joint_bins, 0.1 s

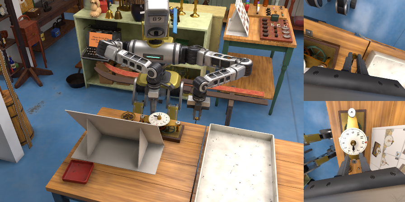R joints 117 -1 -106 77 -60 82 -24, 425 65 167, 0 -1 -100, 100 10 0, 29. L joints 100 69 -98 119 94 -89 51, 374 282 86, 0 0 -100, 0 100 0, 15. Torso joints 303. Base. Camera 1556 278 1049, -79 -16 -59, -19 98 0

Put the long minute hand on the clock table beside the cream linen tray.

125 122 125 125 126 124 137 66 124 130 121 128 121 137 127 0 128 128 128 128
